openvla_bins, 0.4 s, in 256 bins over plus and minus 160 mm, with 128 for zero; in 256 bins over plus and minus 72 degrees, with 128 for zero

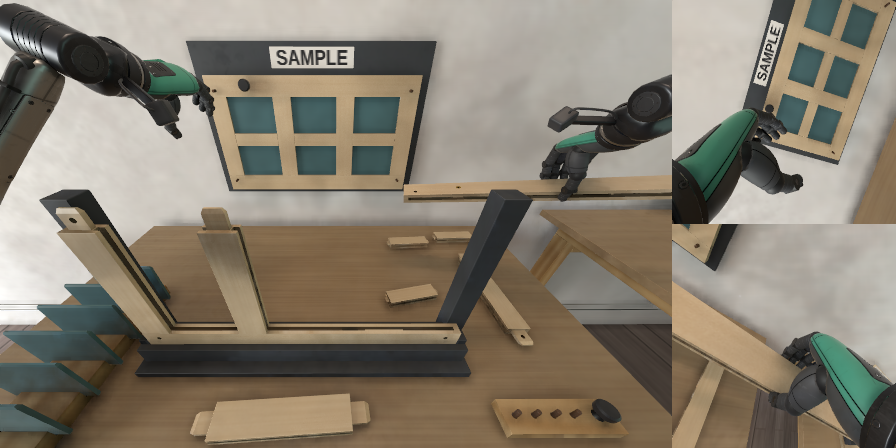R 472 -79 480, 17 78 61, 23 -63 74, 48, tips 14 17 124, 21 79 125, 4 79 125, -12 80 121, -27 87 110. L -297 -214 462, -31 25 92, -51 77 -39, 66, tips 15 -6 124, 21 -88 126, 4 -87 126, -12 -88 122, -28 -89 109. Base. Head 0 24. Camera 1273, 0 -83 -56

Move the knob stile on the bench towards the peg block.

128 128 128 128 128 128 88 128 128 128 128 128 128 128 128 128 128 128 128 128 128 128 128 128 128 128 128 128 177 128 128 128 128 128 128 128 128 128 128 128 128 128 128 128 137 50 128 128 128
